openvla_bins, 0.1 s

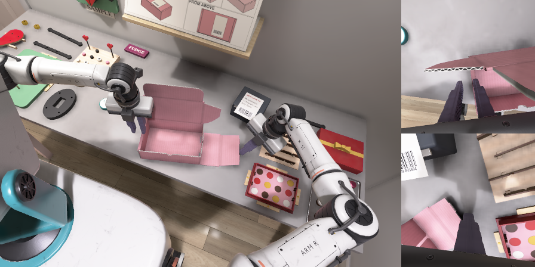R 159 64 869, -36 44 82, 62 77 -14, 0. L -215 -15 820, -6 48 88, 100 10 2, 23. Base. Camera 1601, 7 -49 -87

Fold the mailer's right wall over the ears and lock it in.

122 124 124 133 122 118 0 128 128 128 128 128 128 47 128 128 128
